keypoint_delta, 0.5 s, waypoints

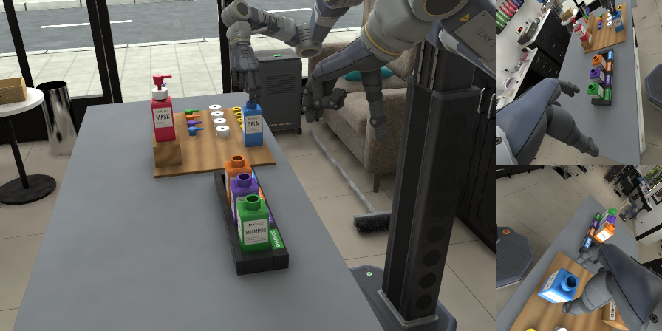R -7 460 1325, 0 100 0, 19 0 -98, 78, tips 15 0 125, 24 93 126, 6 93 126, -10 40 66, -22 39 59. L 135 276 655, 0 100 0, 70 0 -72, 96, tips 15 12 123, 23 -106 124, 6 -106 125, -10 -40 66, -21 -39 60. Base. Camera 627, -2 46 89, 100 3 0

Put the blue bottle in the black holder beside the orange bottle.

R500522500503500492497500507t500503500i500496500m500495500r500500500l500500500 L500500500t500500500i499500500m500500500r500500500l501500500 B500500500
